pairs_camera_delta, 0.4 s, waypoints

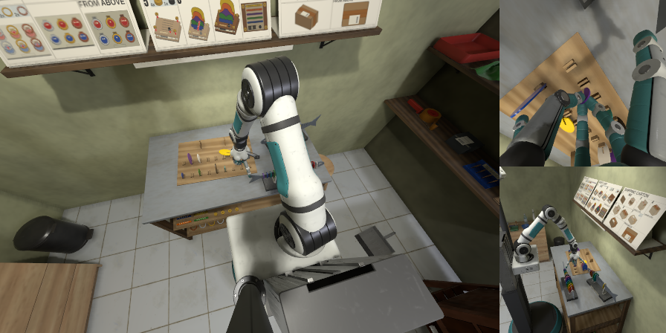R -51 -29 969, -1 47 88, -98 16 -9, 2, tips 0 -7 146, 104 -34 136, 7 7 148, -6 7 148, -103 -33 138. Base. Head -14 59. Camera 897, 0 -51 -86

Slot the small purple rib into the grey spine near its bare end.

position x=+0 y=-1 z=-1 rotation rx=-0.1 ry=+0.0 rz=+0.0 grip=-2 thumb thumb_x=+0 thumb_y=+5 thumb_z=-3 index index_x=-9 index_y=+3 index_z=+5 middle middle_x=-5 middle_y=-6 middle_z=-4 ring ring_x=+5 ring_y=-7 ring_z=-5 little little_x=+10 little_y=+3 little_z=+6 | base forward=+0 left=+0 turn_left=+0.0
